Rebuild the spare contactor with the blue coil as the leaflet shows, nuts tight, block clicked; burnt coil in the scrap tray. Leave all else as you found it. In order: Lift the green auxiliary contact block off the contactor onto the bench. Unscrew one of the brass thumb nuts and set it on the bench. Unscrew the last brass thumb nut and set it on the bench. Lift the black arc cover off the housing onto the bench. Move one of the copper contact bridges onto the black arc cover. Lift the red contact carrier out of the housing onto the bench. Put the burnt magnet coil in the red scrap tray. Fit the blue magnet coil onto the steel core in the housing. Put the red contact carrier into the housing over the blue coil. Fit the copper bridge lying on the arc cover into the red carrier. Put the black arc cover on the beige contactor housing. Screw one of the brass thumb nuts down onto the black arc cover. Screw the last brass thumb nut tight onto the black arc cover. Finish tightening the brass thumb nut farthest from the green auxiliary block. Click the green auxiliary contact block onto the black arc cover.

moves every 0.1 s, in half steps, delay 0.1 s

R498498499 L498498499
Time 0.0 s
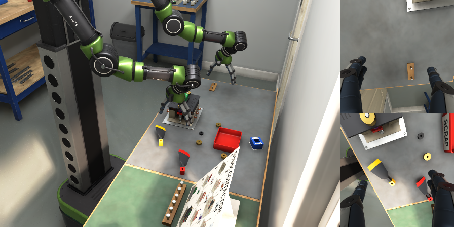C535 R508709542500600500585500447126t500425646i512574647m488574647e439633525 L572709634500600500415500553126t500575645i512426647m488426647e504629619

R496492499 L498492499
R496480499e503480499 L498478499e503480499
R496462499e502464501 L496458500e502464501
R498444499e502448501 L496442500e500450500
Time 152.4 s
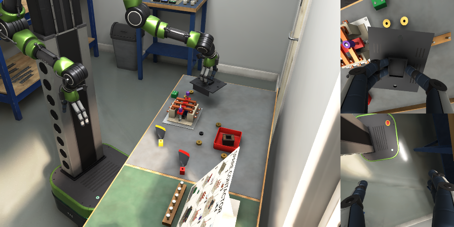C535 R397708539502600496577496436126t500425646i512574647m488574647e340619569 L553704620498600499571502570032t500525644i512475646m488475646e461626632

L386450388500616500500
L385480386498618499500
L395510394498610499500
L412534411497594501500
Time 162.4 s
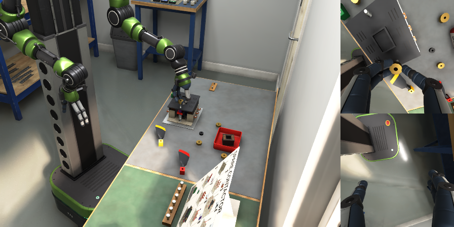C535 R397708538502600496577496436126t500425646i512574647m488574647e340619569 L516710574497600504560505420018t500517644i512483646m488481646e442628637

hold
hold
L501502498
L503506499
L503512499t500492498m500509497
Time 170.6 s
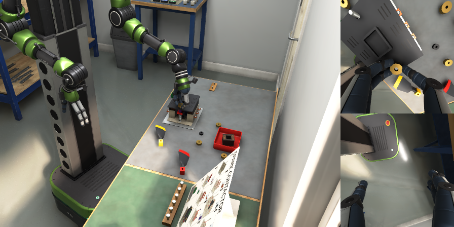C535 R397708538502600496577496436126t500425646i512574647m488574647e340619569 L516715574498600506536506407016t500517644i512485646m488484646e446628634

L496498500497644501500t500488496i500510496m500509497
L496498500497652501500t500489496i500508497m500507497
L496498500499654502500t500490496
L496498500499652502500t500489496i500509497m500508497
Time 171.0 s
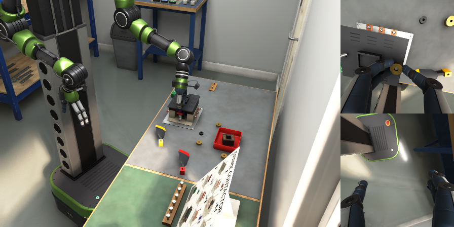C535 R397708538502600496577496436126t500425646i512574647m488574647e340619569 L516715574502600505466506406016t500517644i512484646m488484646e452628630

L497498503499652502500t500487495i500511496m500510496
L497498503499652502500t500486495i500512496m500511496
L499498504502654501500i500512495
L499498504502652501500
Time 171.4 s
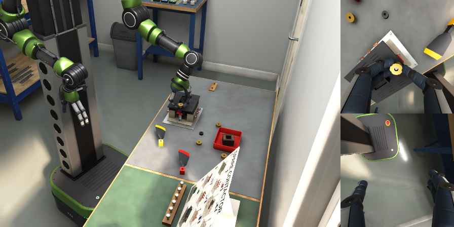C535 R397708538502600496577496436126t500425646i512574647m488574647e340619569 L516715574506600501405506468016t500517644i512485646m488484646e463625623

L499498504502652501500
L501498503502652501500
L501498503502654501500
L501498503503654499500
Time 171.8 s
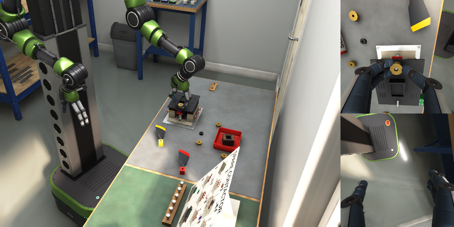C535 R397708538502600496577496436126t500425646i512574647m488574647e340619569 L516715575504600497416505554015t500517644i512485646m488484646e467623617

L502498501501654498500
L502498501501654498500
L502498501501654498500
L503498499501654498500
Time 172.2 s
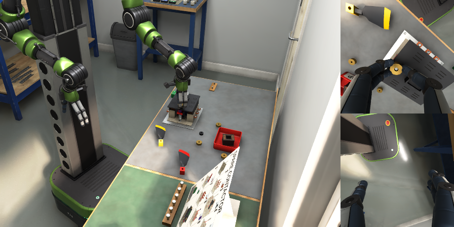C535 R397708538502600496577496436126t500425646i512574647m488574647e340619569 L516715575500600495489505599015t500517644i512485646m488484646e462624617

L503498499499654497500
L501498498499654497500
L501498498499654497500
L499498497499654497500
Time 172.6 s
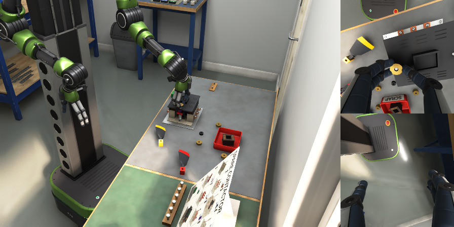C535 R397708538502600496577496436126t500425646i512574647m488574647e340619569 L516715575495600497571506570015t500517644i512485646m488484646e453627624

L499498497497648497500
L499498497497634497500
L499498497497620497500t500487495i500510496m500510497
L499496497497586497500t500494498i500505499m500504499
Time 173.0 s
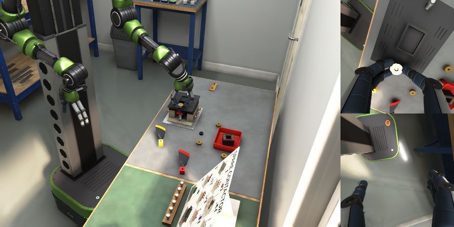C535 R397708538502600496577496436126t500425646i512574647m488574647e340619569 L517715574494600502598506483015t500517644i512485646m488484646e445628634

L498492499497550497500t500501500i500499500m500499500
Lt500502500i500498500m500498500
Lt500503500i500497500m500497500
Lt500503500i500496500m500496500
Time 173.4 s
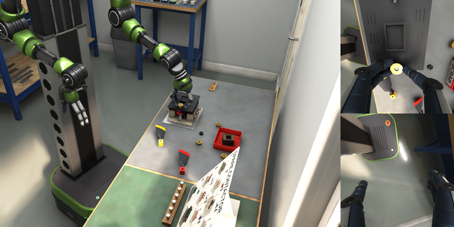C535 R397708538502600496577496436126t500425646i512574647m488574647e340619569 L516714574496600503589505455020t500520645i512483646m488482646e443628636

Lt500503500
Li500496500m500497500
L498498499t500502500
L498498499497488501500t500502501i500497500m500498500
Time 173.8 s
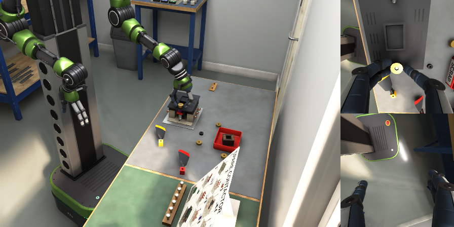C535 R397708538502600496577496436126t500425646i512574647m488574647e340619569 L516714574496600503589505455027t500523645i512479646m488478646e443628636

L497498501499456502500
L499498502500424500500
L499498502500396500500
L499498502501374498500
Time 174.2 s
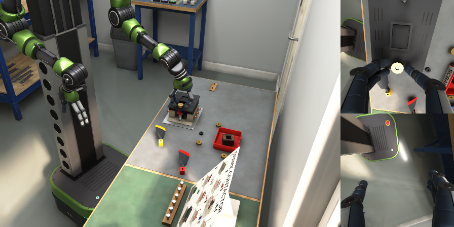C535 R397708539502600496577496436126t500425646i512574647m488574647e340619569 L516714574494600501596506473031t500525646i512476647m488477646e444628635

L501500503501358498500
L502498501501350498500
L499498502501348498500
L499498502500346500500
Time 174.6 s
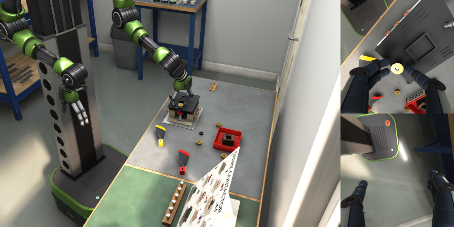C535 R397708538502600496577496436126t500425646i512574647m488574647e340619569 L516714574495600497587505549031t500525646i512476647m488477646e449628628

L497498501502346501500
L497498501501346503500
L495498502501348503500
L495498502499348502500
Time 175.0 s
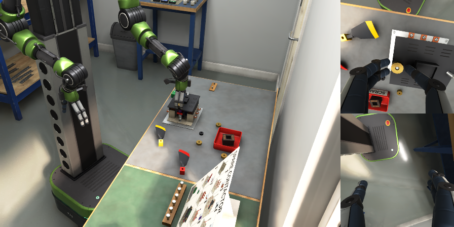C535 R397708538502600496577496436126t500425646i512574647m488574647e340619569 L516714574500600495516505599031t500525646i512476647m488477646e459625619

L496498500499348502500
L497498501499348502500
L497498501499348502500
L497498501501348503500
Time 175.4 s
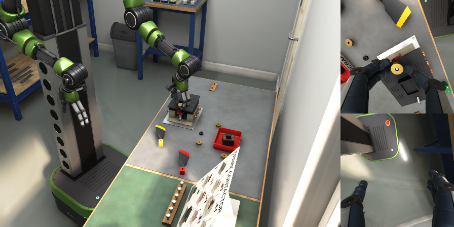C535 R397708538502600496577496436126t500425646i512574647m488574647e340619569 L516714574504600496433506574031t500525646i512476647m488477646e466623616

L498498499499348502500
L498498499499348502500
L498498499500346500500
L498498499499346502500
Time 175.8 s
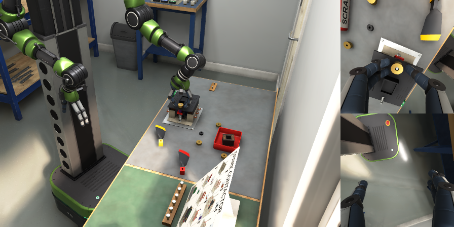C535 R397708538502600496577496436126t500425646i512574647m488574647e340619569 L516714574506600500400506495031t500525646i512476647m488477646e465624621

L498500499498348499500t500497499i500502500m500501500
L500500500498348499500t500492498i500505499m500505499
L499502502498348499500t500497499i500502499m500502499
L499502502498348499500t500502500i500500501m500500501
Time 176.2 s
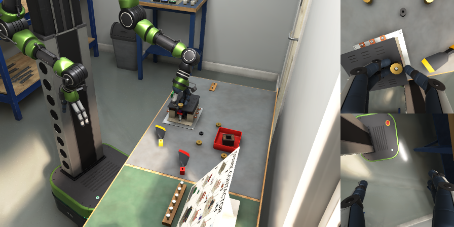C535 R397708538502600496577496436126t500425646i512574647m488574647e340619569 L516714574503600505442506419027t500522645i512478646m488478646e456627628

L499502502498354499500t500500501i500503501m500503501
L500500500499368497500t500502501
L501500498499380497500i500506500m500505500
L501498498497410497500t500498499i500502499m500502499
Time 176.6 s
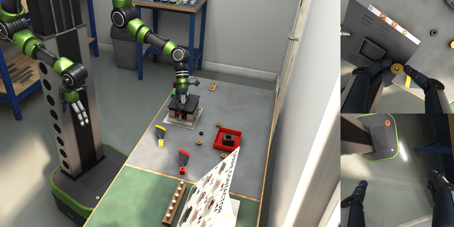C535 R397708539502600496577496436126t500425646i512574647m488574647e340619569 L516714574497600506533506406023t500522645i512481647m488481647e445628635

L501498496497448497500t500491498i500506498m500505498
L499498497499502497500t500486495i500510496m500510496
L498500499500552500500t500484494i500513495m500512495
L496498499502588501500t500487495m500512496
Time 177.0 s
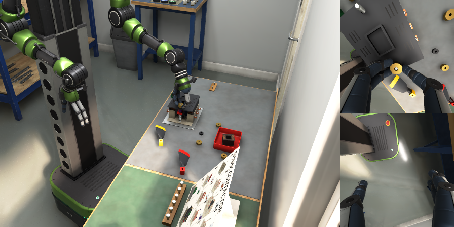C535 R397708539502600496577496436126t500425646i512574647m488574647e340619569 L516715574498600504555505417017t500517644i512483646m488484646e444628635

L496498499500614500500t500490497i500510497m500509498
L496498500500634500500t500491497i500509497m500508498
L496498500499646502500
L496498500499652502500
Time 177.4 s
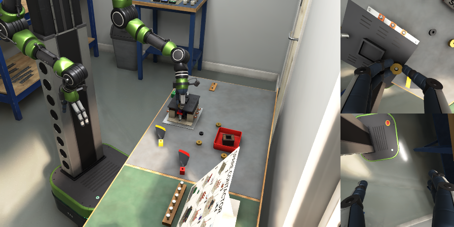C535 R397708538502600496577496436126t500425646i512574647m488574647e340619569 L516715574500600506503506400016t500518644i512484646m488484646e448628633

L496498500499654502500
L496498500499654502500t500488496i500511496m500510497
L497498503499652502500t500487495i500512496m500511496
L497498503499652502500t500486494i500513495m500512495
